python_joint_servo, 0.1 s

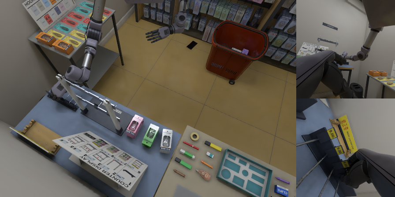R joints 16 21 62 -35 -46 33, 546 -587 46, -5 -57 -82, 90 -38 22, 8, tips 15 36 124, 21 59 125, 5 59 125, -11 40 63, -27 37 57. L joints -60 14 138 100 -60 -55, 81 39 142, -16 -87 -46, -76 41 -50, 96, tips 15 12 123, 26 -105 124, 5 -106 125, -16 -106 122, -40 -102 103. Torso joints 517. Base. Camera 1135 -5 1072, -48 1 -88, 3 100 -1
right.servo_j([0.282, 0.370, 1.087, -0.609, -0.804, 0.583])
right.gripper.move(0.008)
right.move_thumb(0.015, 0.036, 0.124)
right.move_index(0.021, 0.059, 0.125)
right.move_middle(0.005, 0.059, 0.125)
right.move_ring(-0.011, 0.040, 0.063)
right.move_little(-0.027, 0.037, 0.057)
left.servo_j([-1.046, 0.245, 2.408, 1.747, -1.048, -0.961])
left.gripper.move(0.096)
left.move_thumb(0.015, 0.012, 0.123)
left.move_index(0.026, -0.105, 0.124)
left.move_middle(0.005, -0.106, 0.125)
left.move_ring(-0.016, -0.106, 0.122)
left.move_little(-0.040, -0.102, 0.103)
torso.move(0.517)
base.move(0.000, 0.000, 0.000)

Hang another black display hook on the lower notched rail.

right.servo_j([0.281, 0.370, 1.089, -0.609, -0.806, 0.584])
right.gripper.move(0.000)
right.move_thumb(0.016, 0.048, 0.120)
right.move_index(0.021, 0.051, 0.123)
right.move_middle(0.005, 0.051, 0.122)
right.move_ring(-0.011, 0.040, 0.060)
right.move_little(-0.027, 0.037, 0.055)
left.servo_j([-1.046, 0.246, 2.408, 1.748, -1.048, -0.961])
